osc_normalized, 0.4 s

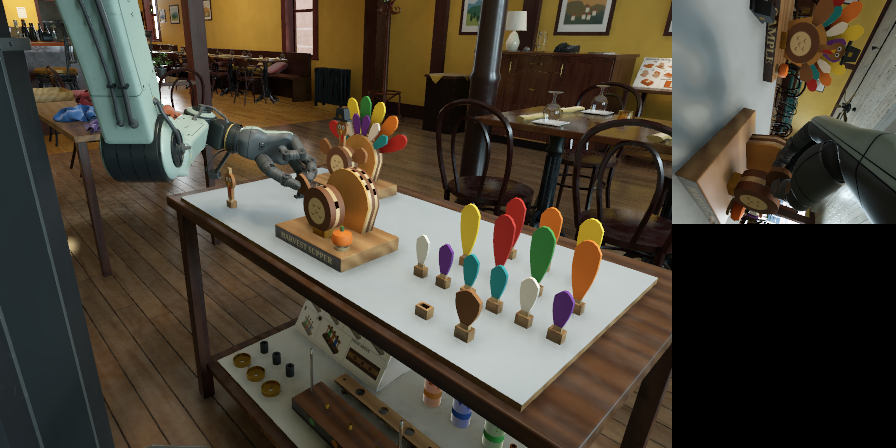R 279 397 137, 62 -67 -41, 76 65 8, 10, tips 19 38 148, 31 66 150, 8 69 150, -13 52 67. Base. Camera 370 -538 420, -2 93 -38, 100 2 1

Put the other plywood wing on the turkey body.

[-0.093, 0.106, 0.070, 0.000, 0.000, 0.000, 0.52, 0.005, -0.014, -0.001, 0.000, 0.051, -0.007, 0.000, 0.039, 0.000, 0.000, -0.016, 0.059, 0.000, 0.000, 0.000]
